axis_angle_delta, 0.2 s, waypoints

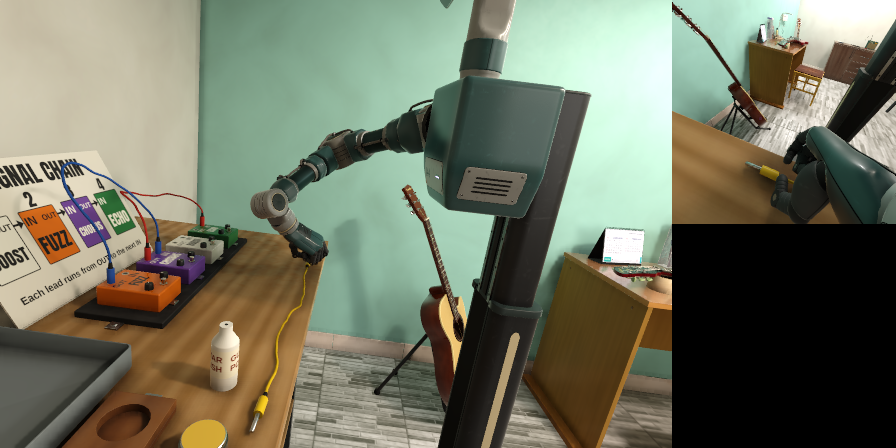R 345 -253 27, 0 -43 -90, -100 1 -1, 7, tips 18 31 106, 18 63 108, 7 43 74, -10 40 66, -21 39 59. Base. Camera 290 716 399, -1 -97 -26, -99 -2 12

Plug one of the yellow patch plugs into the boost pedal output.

position: -0.2 -1.7 -1.5; rotation: 0.42 0.07 -0.90 0.4; gripper: 0.8; thumb: 0.0 0.0 0.0; index: 0.0 0.0 0.0; middle: 0.0 0.0 0.0; ring: 0.0 0.0 0.0; little: 0.0 0.0 0.0
base: 0.0 0.0 0.0
